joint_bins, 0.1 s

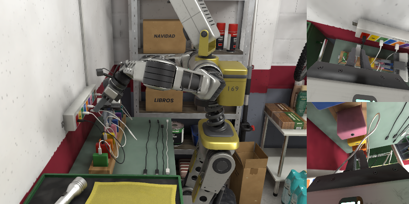R joints 81 23 -94 82 110 -50 -45, 486 46 146, -2 64 -76, -100 -4 -1, 11. L joints 121 50 -116 124 65 -68 -98, 488 188 284, 64 2 -76, 4 -100 0, 15. Torso joints 464. Base. Camera 197 1208 703, 6 -93 -35, -100 -6 0

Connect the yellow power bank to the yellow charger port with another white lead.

128 128 128 128 128 128 128 0 128 128 128 128 128 128 128 0 128 128 128 128
